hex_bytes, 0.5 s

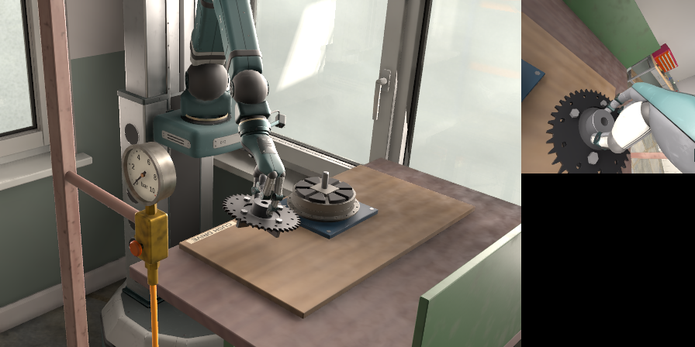R 29 601 1225, -14 99 -7, 45 0 -89, 23, tips 17 21 124, 20 73 126, 7 45 63. Base. Camera 705, 2 40 92, 100 -4 0

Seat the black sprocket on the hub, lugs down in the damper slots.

88D7B36637E782E7E7E9D800800800800800800800800800800800800
